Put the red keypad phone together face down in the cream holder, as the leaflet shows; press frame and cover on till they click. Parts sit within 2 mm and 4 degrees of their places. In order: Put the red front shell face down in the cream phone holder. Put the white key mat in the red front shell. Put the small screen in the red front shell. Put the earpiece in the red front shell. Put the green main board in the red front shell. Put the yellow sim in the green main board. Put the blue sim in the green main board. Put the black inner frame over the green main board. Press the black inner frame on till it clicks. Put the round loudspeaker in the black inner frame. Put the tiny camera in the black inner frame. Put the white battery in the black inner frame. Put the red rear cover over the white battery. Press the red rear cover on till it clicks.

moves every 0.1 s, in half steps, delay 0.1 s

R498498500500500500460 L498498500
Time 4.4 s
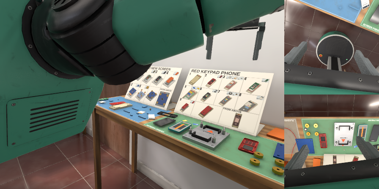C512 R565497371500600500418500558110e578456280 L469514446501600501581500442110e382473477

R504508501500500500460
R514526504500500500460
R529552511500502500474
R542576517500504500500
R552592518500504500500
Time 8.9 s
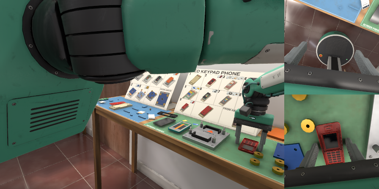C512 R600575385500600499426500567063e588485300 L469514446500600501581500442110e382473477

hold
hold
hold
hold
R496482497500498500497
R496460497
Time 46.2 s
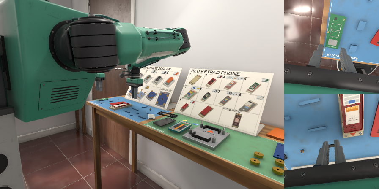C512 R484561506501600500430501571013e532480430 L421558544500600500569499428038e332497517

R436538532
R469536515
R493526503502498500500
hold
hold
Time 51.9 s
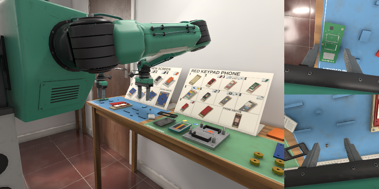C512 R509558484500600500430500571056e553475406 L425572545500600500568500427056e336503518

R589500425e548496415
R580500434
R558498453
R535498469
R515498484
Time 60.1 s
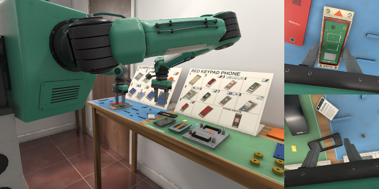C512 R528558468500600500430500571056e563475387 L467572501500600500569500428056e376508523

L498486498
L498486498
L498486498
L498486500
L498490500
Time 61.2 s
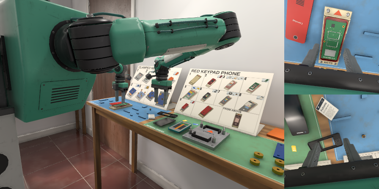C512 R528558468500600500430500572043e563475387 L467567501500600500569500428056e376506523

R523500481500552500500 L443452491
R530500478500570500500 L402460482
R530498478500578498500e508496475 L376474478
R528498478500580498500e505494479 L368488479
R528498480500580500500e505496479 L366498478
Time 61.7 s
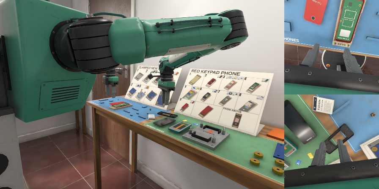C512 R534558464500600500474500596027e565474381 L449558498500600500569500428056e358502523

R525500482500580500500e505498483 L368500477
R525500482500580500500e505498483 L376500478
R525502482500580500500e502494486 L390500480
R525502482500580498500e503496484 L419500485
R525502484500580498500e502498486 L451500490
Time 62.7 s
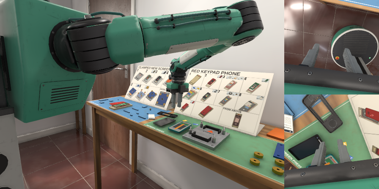C512 R548560455500600500594500534027e567473370 L409558492501600500569500428056e317498509

R523512483500580498500e501496492
R521514485500580498500e501500494
R519518483500580500500e504508490
R519522485500580500500e503510494
R516528486500578500500e505524495
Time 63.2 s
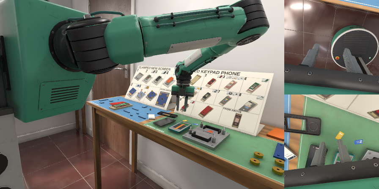C512 R554564451500600500589500455027e568473366 L409558492501600500569500428056e317498509

R514532490500574500500e505532495
R509532493500566500500e504528503
R503528496500544498500e503520507
R501522496500522498500e501512508
R498512498500508500500
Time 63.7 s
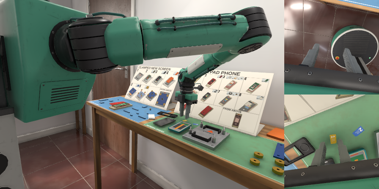C512 R557572449500600500553500415027e569479365 L409557492501600500569500428056e317498509

hold
R498496500500500500500
hold
R498500498500500500480
hold
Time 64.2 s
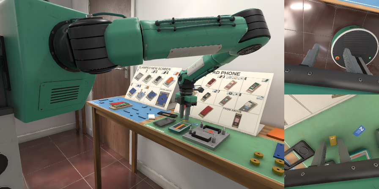C512 R557573449500600500550500413020e569479366 L409558492501600500569500428056e317498509

hold
hold
R500498498
R503500496
R505504493
R503506492
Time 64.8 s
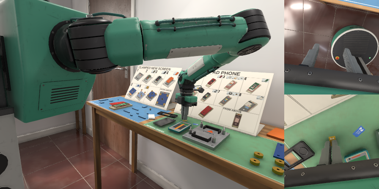C512 R558574449500600499550500413004e569480366 L409558492501600500569500428056e317498509

R501506496
R500506498
R500506500
R500506500
R498498498
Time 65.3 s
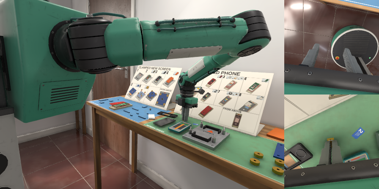C512 R558575449500600500550500413004e569481365 L409558492501600500569500428056e317498509

hold
hold
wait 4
R500500500
R500504500
R496510497500496500500
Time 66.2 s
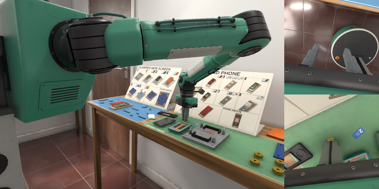C512 R558575449500600500550500413004e569481365 L409558492501600500569500428056e317498509

R491510494500484500500
R484510489500476500500
R476510486500472500500
R473510481500474502500
R473510477500480502500
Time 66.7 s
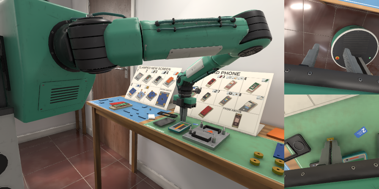C512 R555575447501600500564500423004e570481365 L409558492501600500569500428056e317498509

R472510473498488502500
R467510466
R464510462
R464510460
R464510460
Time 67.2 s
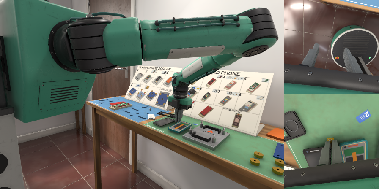C512 R547575441500600500570500428004e570481360 L409558492501600500569500428056e317498509

R464510462
R464510462
R464510460
R464510460
R464510460
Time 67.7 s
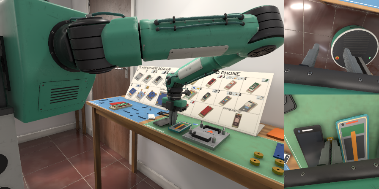C512 R538575432500600500570500428004e570481355 L409558492501600500569500428056e317498509

R464510462
R464510462
R464508460
R464508460
R465508464
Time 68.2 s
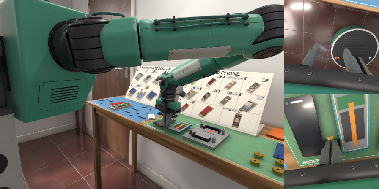C512 R530575423500600500570500428004e571482349 L409558492501600500569500428056e317498509

R467508464
R473508469
R478508476
R484508483
hold
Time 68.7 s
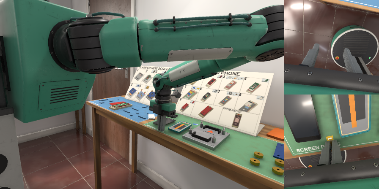C512 R523576417500600500570500428004e571484346 L409558492501600500569500428056e317498509

hold
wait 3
R497506493
R495506491
R492506489
R486506484
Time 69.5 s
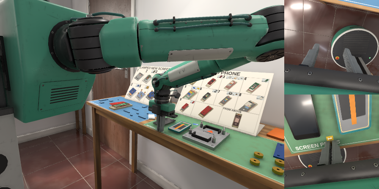C512 R522576416500600500570500428004e571484346 L409558492501600500569500428056e317498509

R483506481
R483506481
R486506484
R490506488
R493504491
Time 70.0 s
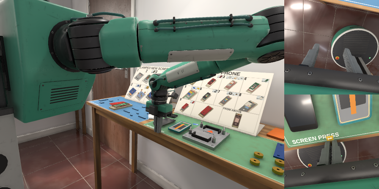C512 R519576413500600500570500428004e571485344 L409558492501600500569500428056e317498509

hold
hold
hold
R499494496
R497484495e499508492
R493484495e499514492
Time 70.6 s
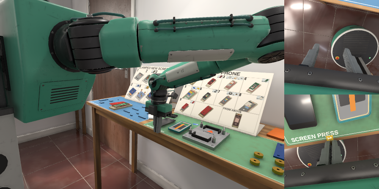C512 R518574412500600499570500428004e570485343 L409558492500600500569500428056e317498509

R489494492e501510496
Re500508500
R496500497
hold
hold
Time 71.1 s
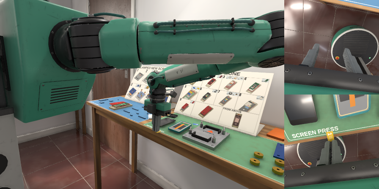C512 R517573411500600499570500428004e570487342 L409558492501600500569500428056e317498509

hold
hold
hold
R498500500
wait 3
R500498498500500500520
hold
hold
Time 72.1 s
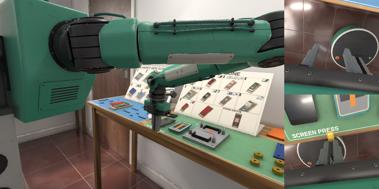C512 R517574411500600499570500428024e571487342 L409558492500600500569500428056e317498509

hold
R498502500
R498506500
R498508498
R498506498
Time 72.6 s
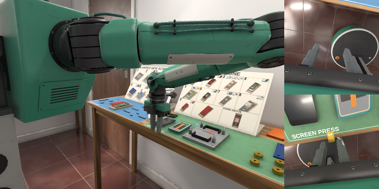C512 R517574411500600499570500428024e571488343 L409558492501600500569500428056e317498509

R498506498
R498506498
hold
hold
hold
R500498500502500500488
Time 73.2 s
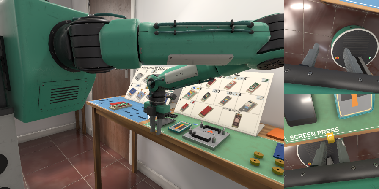C512 R517576411500600499570500428024e571488343 L409558492501600500569500428056e317498509

hold
hold
hold
R498488498500498500500
R498466500500496500497
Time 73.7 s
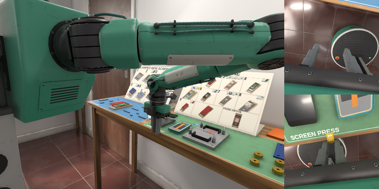C512 R517575411500600500570500429014e571488342 L409558492500600500569500428056e317498509

R491442519500488500500
R476424547500474500500e498454561
R463430577500462500500
R453454600500454500500
R446478611500450500500
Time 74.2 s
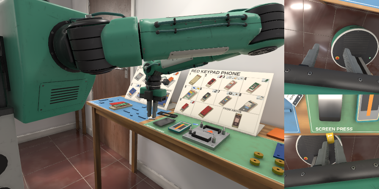C512 R510560426500600500586500449014e570479360 L409558492500600500569500428056e317499509

R443492614500446500500e470484649
R445498615500442500500e464490638
R445498615502440500500e458500625
R445500615502438500500e451506618
R447500615502438500500e446510609
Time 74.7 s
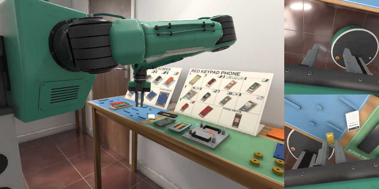C512 R495559457500600499600500501014e559477397 L409558492500600500569500428056e317498509

R447500615502440500500e441512602
R447500613502442500500
R447502613502444500500
R447506615502446500500
R452516608502452500500
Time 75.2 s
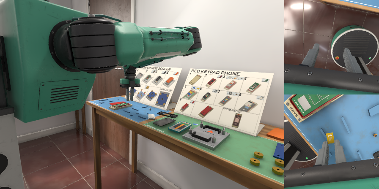C512 R482559485500600499588501547014e545480418 L409558492501600500569500428056e317498509

R458530595502462500500
R473538567504472501500
R489540533504484501500
R501530508502492500500
hold
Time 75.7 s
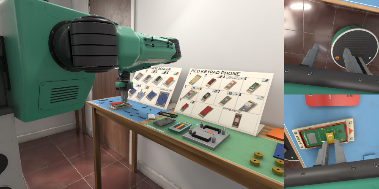C512 R473567504500600499572501570014e529489433 L409558492501600500569500428056e317498509

hold
hold
hold
hold
R503498496
hold
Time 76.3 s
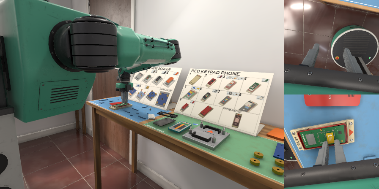C512 R473568504500600499571501570014e529490433 L409558492501600500569500428056e317498509

hold
hold
R500500498
R502504498502498500500
R502508498
R503508496
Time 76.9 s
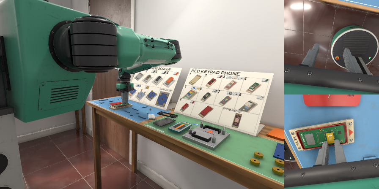C512 R474569504500600500571500571014e529490433 L409558492501600500569500428056e317498509

R500508498
R500508498
R498506498
hold
R501498496
hold
